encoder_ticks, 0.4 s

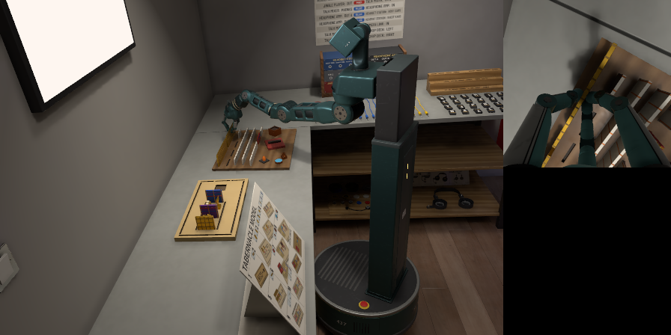R joints 10 71 34 26 -55 137, 797 -90 69, 30 -5 -95, -88 -41 -25, 3, tips 0 -16 153, 5 3 151, -7 4 153. Torso joints 484. Base. Camera -586 1521 992, 54 -69 -48, -82 -57 -11
2166,2852,2435,2349,1420,3605,3,0,-16,153,5,3,151,-7,4,153,484,0,0,2048

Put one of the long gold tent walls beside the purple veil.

2167,2855,2444,2348,1412,3609,0,0,0,146,-9,-6,142,11,-7,142,484,0,0,2048
